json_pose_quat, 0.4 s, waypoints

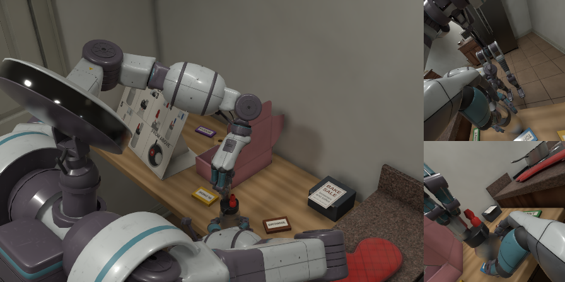R 585 105 69, 73 56 -38, 61 -79 0, 59, tips 21 16 153, 30 96 155, 6 96 155. L 593 129 215, 1 -1 -100, 96 27 1, 23, tips 22 -37 153, 34 -80 155, 9 -80 155. Base. Camera -280 -701 1299, 56 57 -60, 69 -72 -3
{"right": {"position": [0.585, 0.105, 0.069], "rotation": [0.180, -0.787, -0.266, -0.526], "gripper": 0.059, "thumb": [0.021, 0.016, 0.153], "index": [0.030, 0.096, 0.155], "middle": [0.006, 0.096, 0.155]}, "left": {"position": [0.593, 0.129, 0.215], "rotation": [0.009, 0.604, 0.797, -0.001], "gripper": 0.023, "thumb": [0.022, -0.037, 0.153], "index": [0.034, -0.080, 0.155], "middle": [0.009, -0.080, 0.155]}, "base": [0.000, 0.000, 0.000]}

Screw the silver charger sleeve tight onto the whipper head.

{"right": {"position": [0.584, 0.105, 0.069], "rotation": [0.181, -0.787, -0.266, -0.527], "gripper": 0.045, "thumb": [0.025, 0.051, 0.146], "index": [0.029, 0.074, 0.151], "middle": [0.007, 0.086, 0.153]}, "left": {"position": [0.592, 0.128, 0.215], "rotation": [-0.002, 0.798, 0.602, 0.007], "gripper": 0.008, "thumb": [0.022, -0.050, 0.149], "index": [0.033, -0.074, 0.153], "middle": [0.009, -0.073, 0.152]}}
